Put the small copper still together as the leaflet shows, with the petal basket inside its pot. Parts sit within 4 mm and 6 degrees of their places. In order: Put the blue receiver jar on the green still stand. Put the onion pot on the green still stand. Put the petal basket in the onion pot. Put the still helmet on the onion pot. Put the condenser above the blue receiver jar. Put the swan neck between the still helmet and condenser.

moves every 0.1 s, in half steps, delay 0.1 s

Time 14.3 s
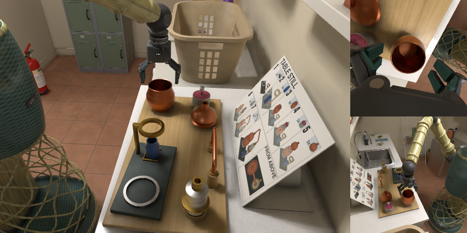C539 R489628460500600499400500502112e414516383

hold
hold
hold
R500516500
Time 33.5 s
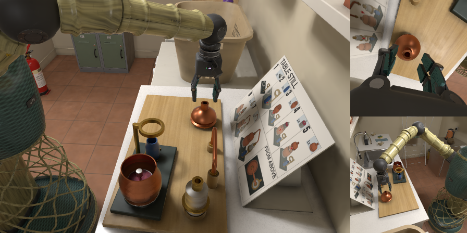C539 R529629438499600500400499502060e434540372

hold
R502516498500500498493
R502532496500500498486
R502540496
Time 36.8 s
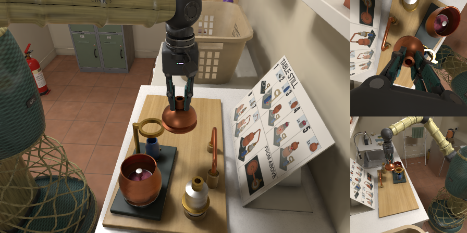C539 R504597383501600500400501501023e397525328

R434508416e428512430
R432518420e430518432
R432526430500502502500e434522434
R442530444
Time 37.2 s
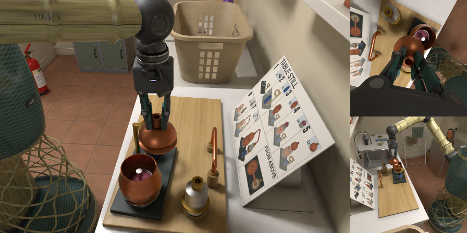C539 R490599365502600500400502501023e382528313

R456530460
R474520480
R490508494
hold
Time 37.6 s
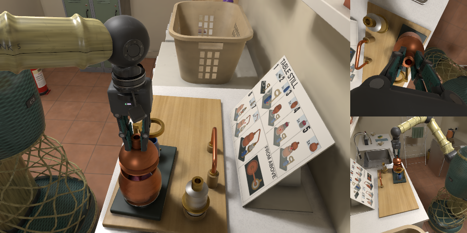C539 R481604356501600500400501502023e372531304

hold
R498506500
R496514498
R498518498
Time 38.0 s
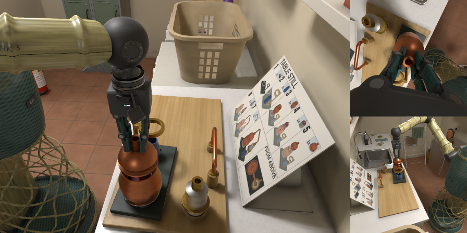C539 R480605356501600500400501502023e372532304

R500518500e502512492
R500516502e502512492
R498512502e500506496
R498504500500500500500
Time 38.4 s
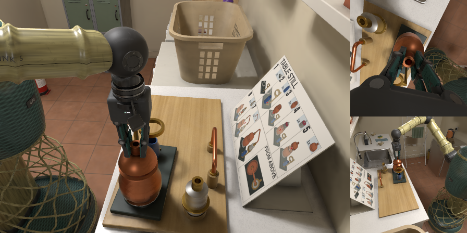C539 R480610356501600500400501502023e373534303

hold
R500500500
hold
R500502502500500500520
hold
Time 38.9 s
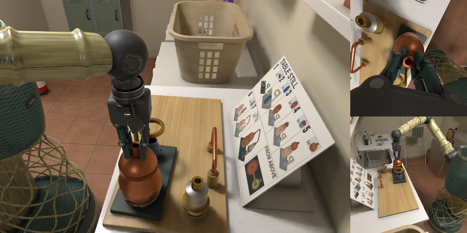C539 R480610356501600500400501502023e373534303

hold
hold
R500496502
R500480502
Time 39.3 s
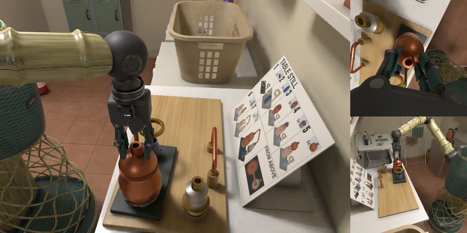C539 R480611356501600501400501502043e373534303

R500462500
R506444498
R516438496500500500508e504486514
R542458490e526494516
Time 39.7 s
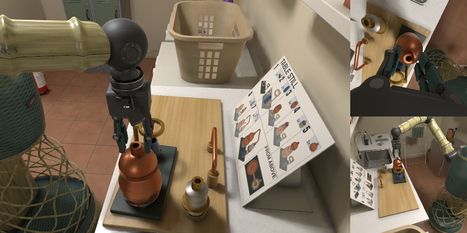C539 R480603355501600501400501502044e372532304

R566488480500500500510e546502520
R580520472e560510522
R582538472e566520520
R580550474498500500500e568526518
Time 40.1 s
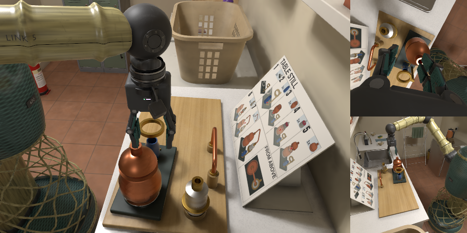C539 R492599351501600501400501502060e380532308

R576558476e566528518
R570562480e560530516
R562560484e556530514
R546548488
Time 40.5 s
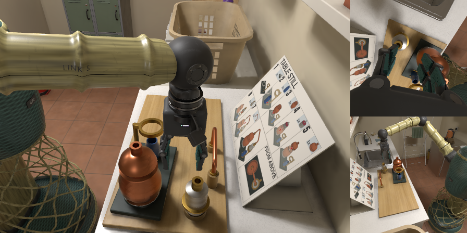C539 R509611346500600501400500502060e394538312

R530534494
R514518498
hold
hold
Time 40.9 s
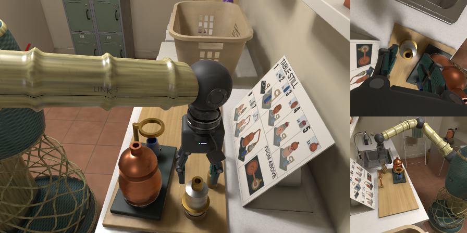C539 R516619344500600500400500502060e401541314

R500498502500500500500
hold
R500502502500500500493
R500514502
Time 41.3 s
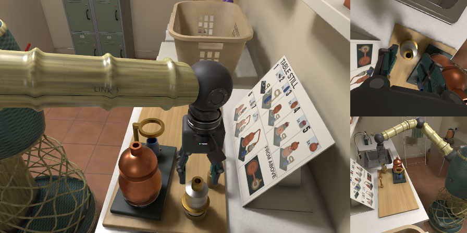C539 R516619344500600500400500502060e401541314

R500528500500500500487
R500536500
R500536500e506514492
R498526500e504514492
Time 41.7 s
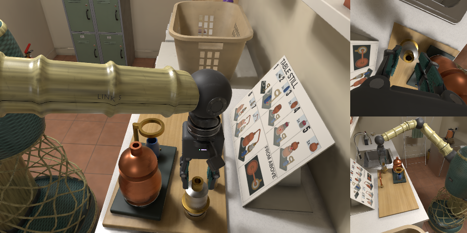C539 R516624344500600500400500502045e402543314

R498516500
hold
hold
R500498502500500500460
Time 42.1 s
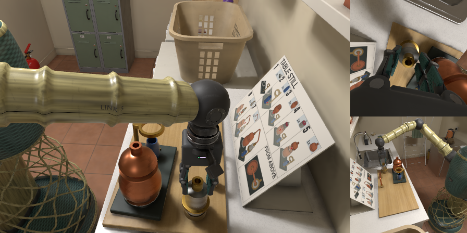C539 R516628344500600501400500502045e403544313

R500498502500500500460
R500500502500500500460
R500500502500500500468
hold
